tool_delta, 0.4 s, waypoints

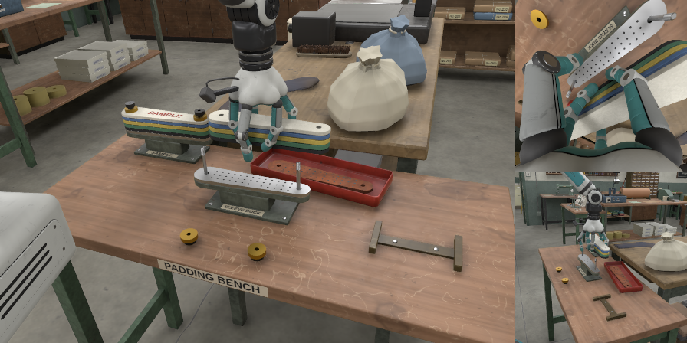R -18 381 727, -1 100 -1, 44 1 90, 105, tips 0 -55 147, 25 -9 151, 37 52 149, -37 51 149, -11 -6 148. Base. Camera 1333, -3 53 85, 100 6 0

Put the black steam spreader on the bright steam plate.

R525461505500500496485t500500500i499504499m498494500r503494500l502505499 B500500500
